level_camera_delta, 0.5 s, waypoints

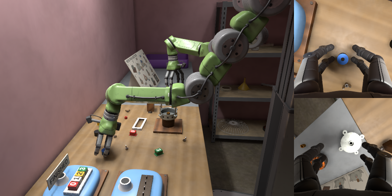R 165 451 1354, 8 99 -9, -68 -1 -73, 97, tips 18 -56 146, 18 56 146, -18 56 146, -18 -56 146. L -210 537 786, -34 94 -4, -12 0 99, 45, tips 18 31 147, 18 -30 147, -18 -30 147, -18 31 147. Base. Camera 563, -1 37 93, 100 4 0

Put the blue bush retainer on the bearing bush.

R528534653510491510499t500500500i500500500m500500500r500500500 L500500501500500500501t500500500i500500500m500500500r500500500 B500500500
